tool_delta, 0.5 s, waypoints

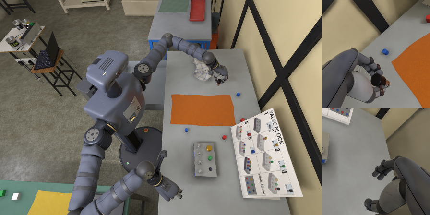R -35 878 78, 0 100 -1, 82 0 -57, 50, tips 15 14 124, 24 79 125, 7 79 125, -10 40 66, -22 39 60. L 324 927 762, 1 100 0, -99 1 13, 20, tips 15 -27 124, 24 -62 126, 7 -63 125, -10 -43 56, -22 -42 51. Base. Camera 1919, -8 85 52, 100 10 0

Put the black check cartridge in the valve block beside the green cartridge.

R500500500500500500499t500501500i500500500m500500500r500500501l500500500 L703519500499501524486t502487497i499507498m500505498r500500500l501501500 B500500500
